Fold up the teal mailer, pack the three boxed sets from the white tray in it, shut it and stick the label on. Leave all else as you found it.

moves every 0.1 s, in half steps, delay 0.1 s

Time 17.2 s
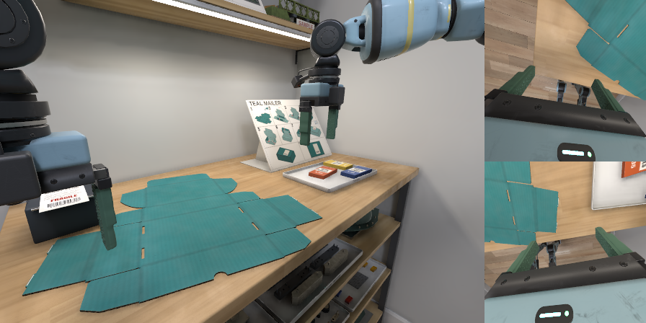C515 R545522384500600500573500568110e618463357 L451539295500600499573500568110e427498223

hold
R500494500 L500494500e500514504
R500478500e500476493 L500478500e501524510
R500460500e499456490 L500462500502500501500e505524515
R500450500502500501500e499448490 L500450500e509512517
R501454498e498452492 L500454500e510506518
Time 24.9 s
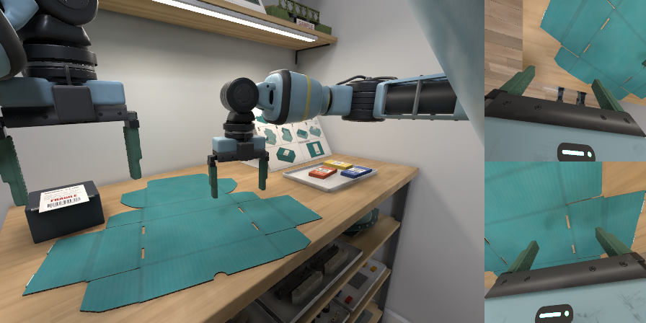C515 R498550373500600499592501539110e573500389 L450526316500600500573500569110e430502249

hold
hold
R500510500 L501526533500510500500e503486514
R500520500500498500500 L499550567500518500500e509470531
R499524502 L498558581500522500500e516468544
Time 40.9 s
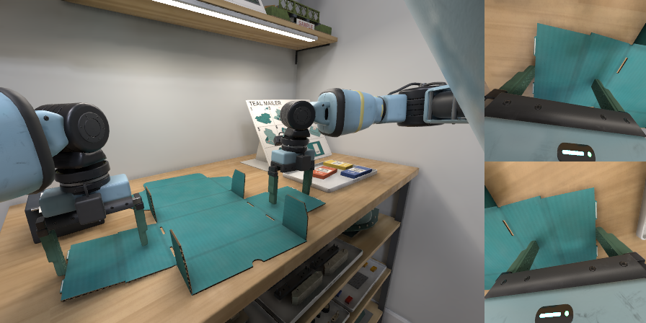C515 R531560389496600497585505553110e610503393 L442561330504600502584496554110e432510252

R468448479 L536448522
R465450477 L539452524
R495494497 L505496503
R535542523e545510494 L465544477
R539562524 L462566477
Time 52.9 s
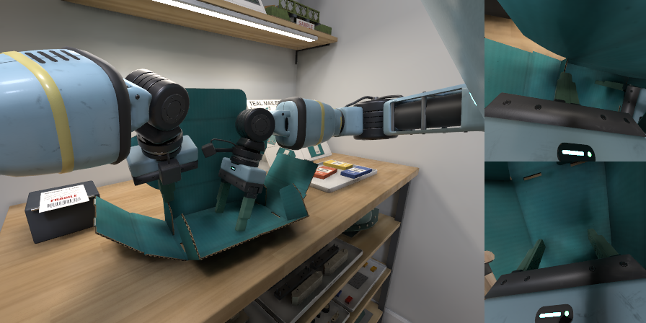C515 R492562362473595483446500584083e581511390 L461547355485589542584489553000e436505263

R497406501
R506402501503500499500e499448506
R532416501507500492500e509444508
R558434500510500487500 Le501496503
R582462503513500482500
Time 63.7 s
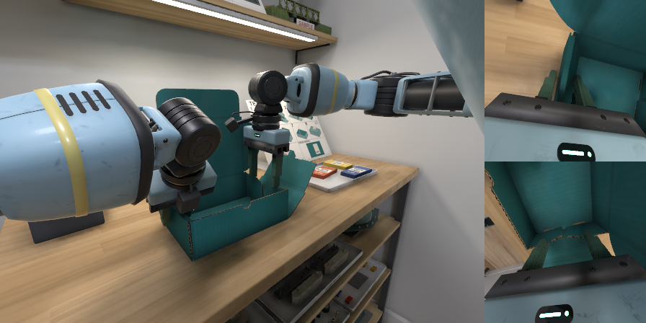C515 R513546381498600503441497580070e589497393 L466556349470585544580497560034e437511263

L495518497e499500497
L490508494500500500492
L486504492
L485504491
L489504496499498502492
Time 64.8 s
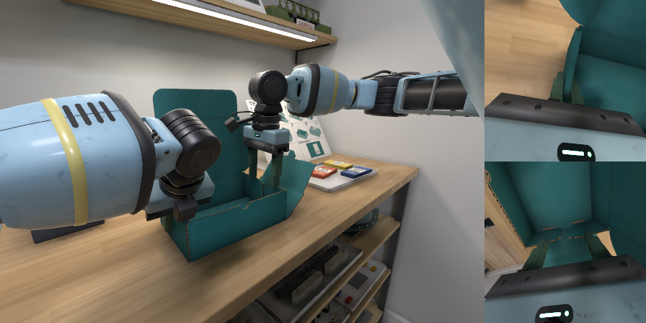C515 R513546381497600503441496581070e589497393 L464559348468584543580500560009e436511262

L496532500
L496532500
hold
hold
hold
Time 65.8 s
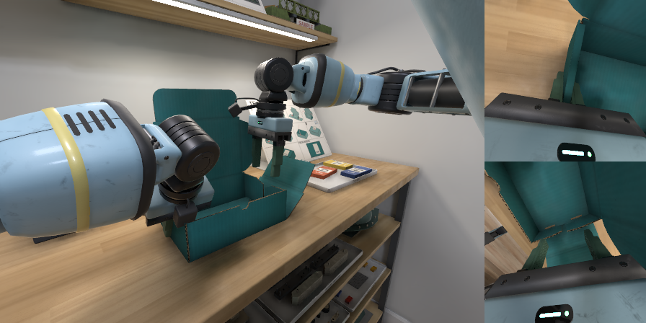C515 R514538382492600499454497589071e593495394 L464562347469586541580500560009e436512262

R516458516492532514494
R523474521492532514500
R528488524490532513495
R533496527490532513500
R534500529491532515496
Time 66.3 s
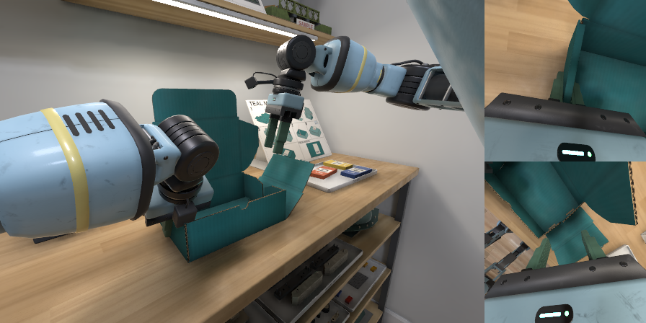C515 R519527386477597496484501599060e606492394 L464562347469586541580500560009e436513262

R535502530491534515500
R536502529490532513495
R534500529490532513500
R534502529492532514496
R535502530492532514500
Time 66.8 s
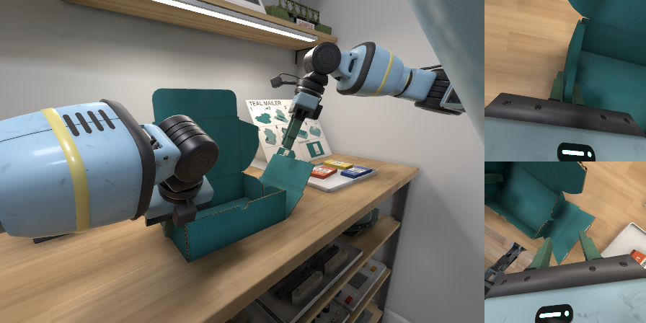C515 R530527395462592497517510598047e626496390 L464562347469586541580500560009e436513262

R535500530492532514496
R533500531491534515500
R533502531489532514496
R534504529490532513500
R530506527492532514500
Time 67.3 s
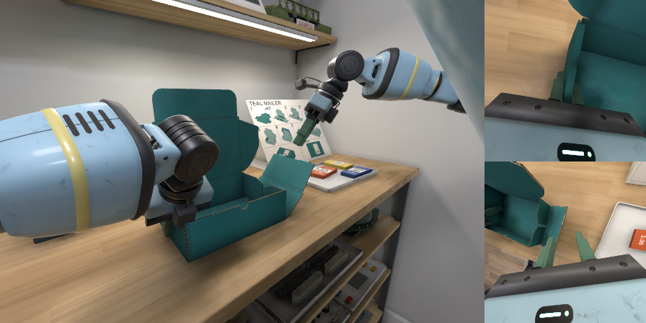C515 R539527402451587502541521589039e638496385 L464562347469586541580500560009e436513262

R520518521492532514500
R510530515491534515500
R498544508491534515500
R489554503490532513500
R485560498490532513500
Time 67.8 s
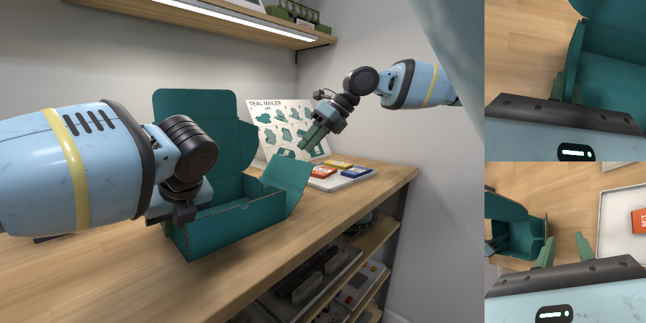C515 R543533407442580513563535570039e648497379 L464562347469586541580500560009e436513262

R485556498492530514500
R489534498495518509500
R496512500
hold
R500500500500500500500
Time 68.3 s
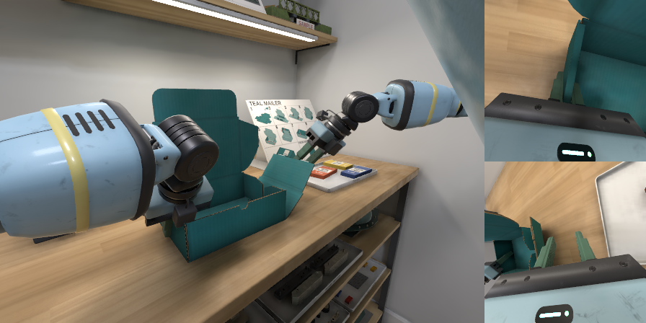C515 R540544407438576520572544554039e649499378 L464562347469586541580500560009e436513262

R500500500
R495500497499500502515
R470500480496500507500e484498511
R444496464490500513527
R444484464486500520500
R455480466482500522506
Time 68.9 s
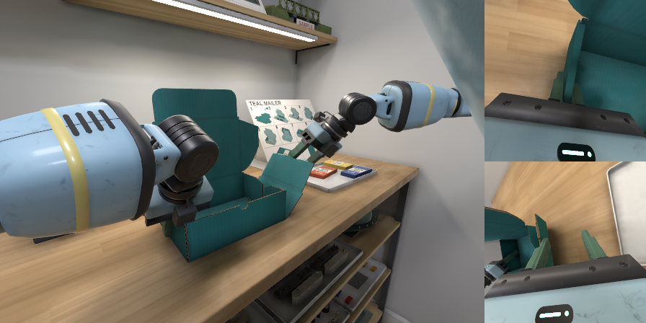C515 R533543403433572517569552551070e645499381 L464562347469586541580501560009e436512262

R446478458482500522500
R432474450485500521500
R426488444488498516500
R430510446490500513500
R435532449493500508500
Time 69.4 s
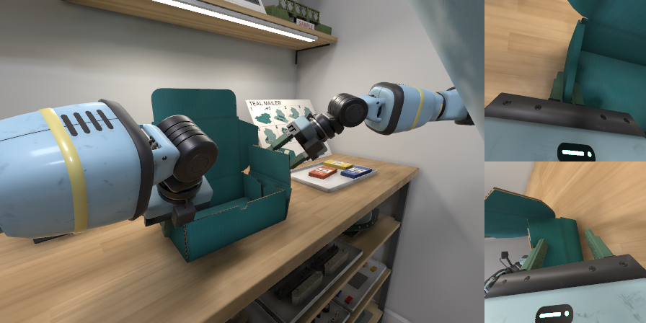C515 R516539390421561507558569543074e635504386 L464561347469586541580500560009e436512262

R442546456499500502487
R466538475509498489500e449516516
R491524492519498476485
R502518501523500469500
R502516501523500469495
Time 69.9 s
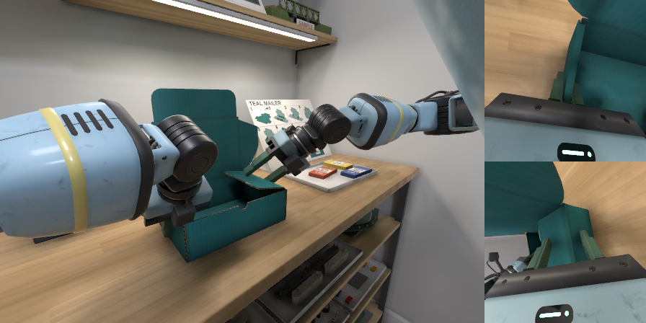C515 R507546383426567512563561547054e621508390 L464562347469586541580500560009e436512262

R502516504523500469500
R502514504523500469495
R502514504524500468500
R501516503523500469494e441486509
R502520504521500468500
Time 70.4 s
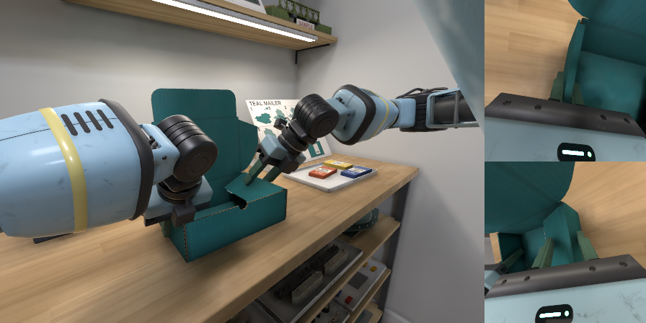C515 R507549383445580526575534556045e610507393 L464562347469586541580500560009e436512262

R503520507521500468495
R504524505521500473500
R504528505518500478500
R504530505511502486500
R502526504504500493486
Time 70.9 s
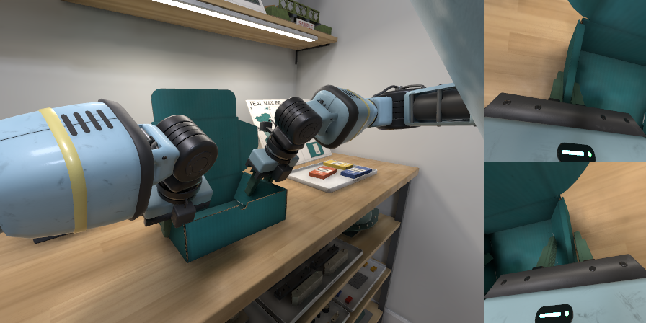C515 R508555383466585541580503560034e596505393 L464562347469586541580500560009e436512262

R506518506
R511510509498500499490
R513510510499502497490
R514510511502502497490
R512510512503500495490
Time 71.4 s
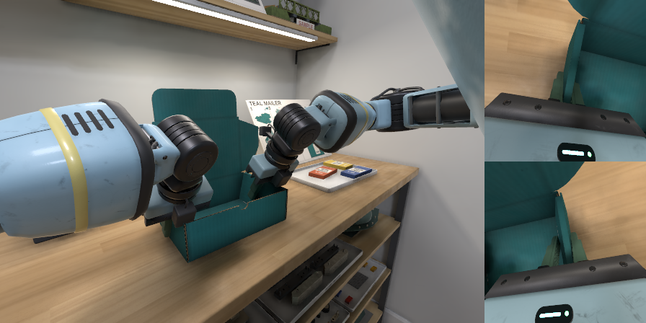C515 R508557384467585542580502560022e596506393 L464562347469586541580500560009e436512262

R510512511501500494490
R507522509
R508532507e498506499
R508544507e497510498
R508550507
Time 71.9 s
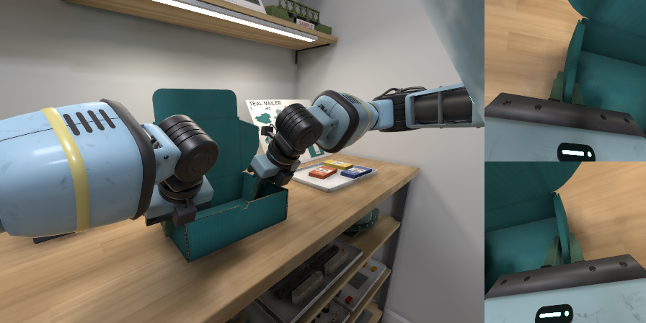C515 R509557384466584542580502560016e597506393 L464562348469586541580500560009e437512262

R506542506
R506532506499500495495
hold
R506530506500500496495
R506530506500500496504
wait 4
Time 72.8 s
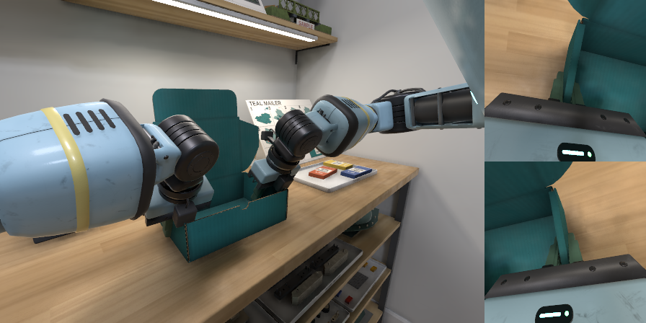C515 R509560385467584543580501560013e597507393 L464562347469586541580500560009e437512262

R504516505
R504502505
R504494505
R501490505
R500490504
R501494503
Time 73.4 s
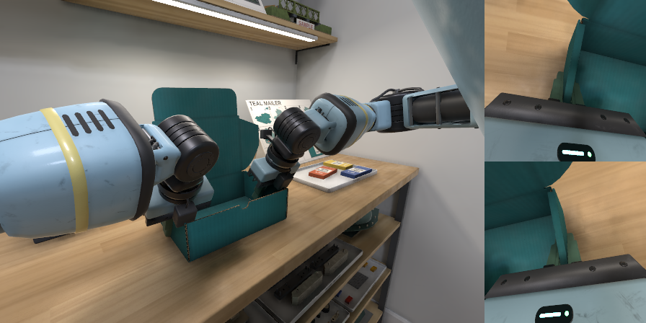C515 R510559385469585543581499559009e596506393 L464561348470586542580499560009e436512262

hold
R501496503499498502490
hold
hold
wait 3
R501498503498498503508
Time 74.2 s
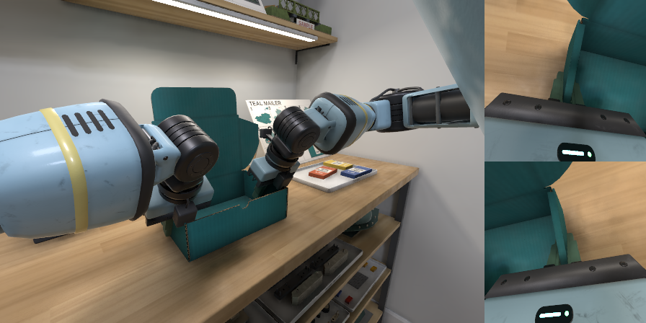C515 R510559385470585543581499559009e596506393 L464561348470585542580499560009e436512262

hold
R502502501
R502512501
R500520500
R500526500
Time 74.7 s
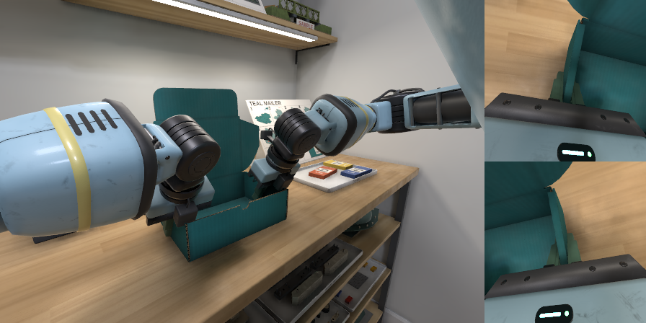C515 R510560385469585543581500559010e597507393 L464561348469586541580500560009e437512262

R502528501 L496504502505500503500
R502528501 L496504502
hold
hold
hold
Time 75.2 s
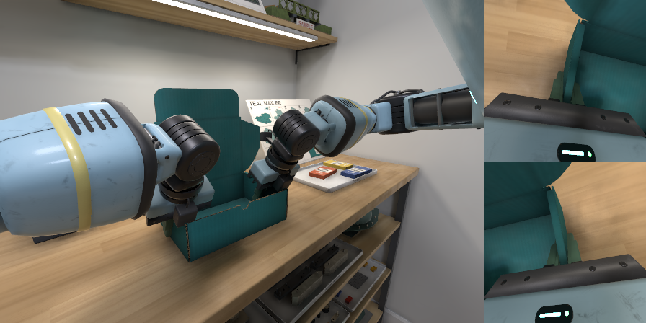C515 R510561385469586542581500559010e597508393 L464562348469586541580500560009e437512262

R501512503 L493502503
R501502503503498502522e502494501 L491500507505500503523
R501500503
R499500502
hold
R499496502 L499496502
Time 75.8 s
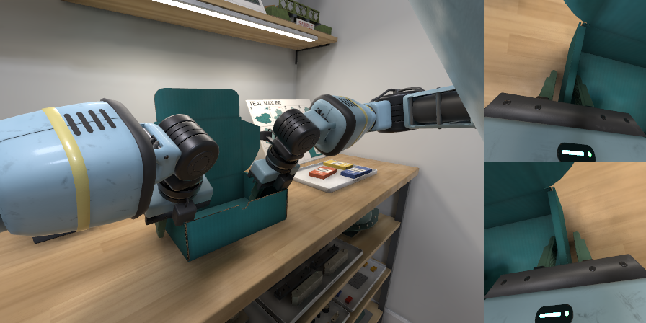C515 R510560385469585542580500559032e597506393 L463561348468585542580500560032e437512262

R499458502 L499458502e494474499
R499416502501498503506 L499414502503502499503e492446502
R506398501500494500500 L496396500504508500500
R516408505499488495508 L491406499504516500500
R524436510496478491500 L483432501507526500500
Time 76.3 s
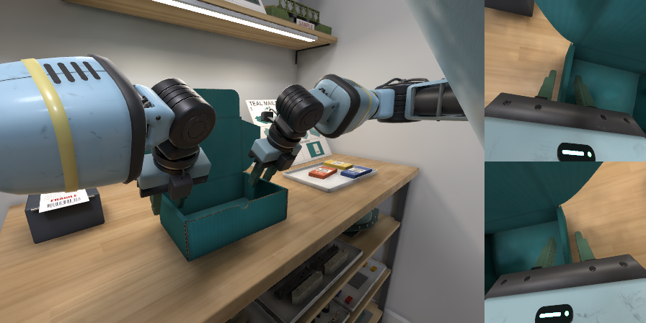C515 R510546385468585542579500561038e598500394 L463546348469584544581500558035e435504262

R534468513494468490507 L480458502512534500500
R538488514494464490500 L477476500512536500500
R539494512494466490508 L478480498513536498503
R539496512493466489500 L478484498513536498500
R538498514493466489506 L478486498513536501500
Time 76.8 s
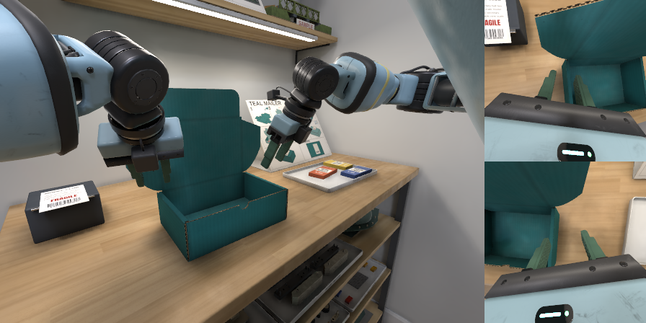C515 R521536389466590527557497582061e615495393 L457534348487579560596494528038e429502246

R539498516494464490500 L478488498513536501500e490502454
R541498517494464490507 L478486498512536500500e490498454
R543498521496464488500 L476486497512536500500
R544500524496464488505 L477486496512536500503
R544500528494466490500 L477486496513536498500
